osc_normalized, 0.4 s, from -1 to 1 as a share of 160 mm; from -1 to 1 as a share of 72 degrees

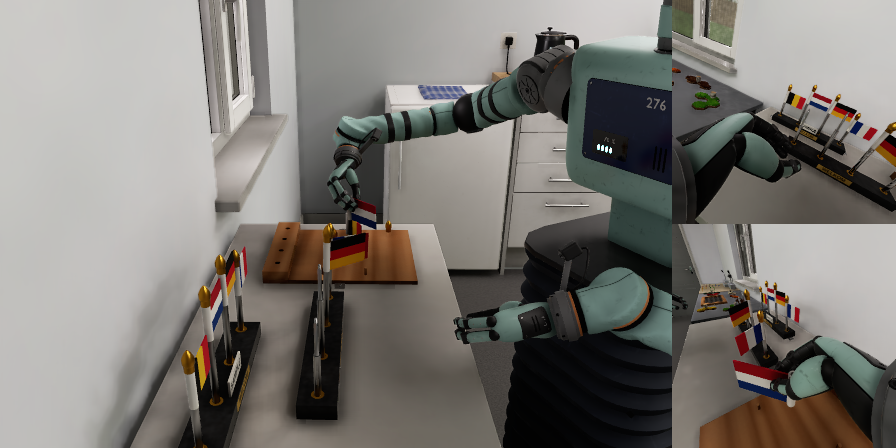R 332 -467 142, -16 69 -71, 98 22 0, 0, tips 13 34 104, 20 44 105, 5 44 105. L 392 30 145, 26 -87 -43, -96 -28 0, 13, tips 13 -27 104, 18 -52 105, 4 -52 105. Base. Camera 841 601 589, -37 -85 -38, -92 40 -1

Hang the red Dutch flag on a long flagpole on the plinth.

[0.400, 0.272, 0.362, 0.002, -0.005, -0.082, 1.00, 0.000, 0.000, 0.000, 0.000, 0.000, 0.000, 0.000, 0.000, 0.000, 0.000, 0.000, 0.000, 0.000, 0.000, 0.000, 0.66, 0.000, 0.000, 0.000, 0.000, 0.000, 0.000, 0.000, 0.000, 0.000, 0.000, 0.000, 0.000]
